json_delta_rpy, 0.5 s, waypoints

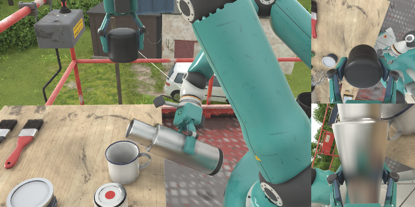R 316 186 79, -45 78 -44, 64 -7 -76, 72. L 505 198 321, 0 0 -100, -54 -84 0, 72. Camera 1 594 562, 59 -60 -54, -71 -70 -1

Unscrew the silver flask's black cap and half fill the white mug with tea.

{"right": {"position": {"x": -0.4, "y": -1.1, "z": 2.8}, "rotation": {"roll": -0.9, "pitch": 0.8, "yaw": 0.0}, "grip": 0.66}, "left": {"position": {"x": -0.6, "y": -0.3, "z": 0.6}, "grip": 0.65}}
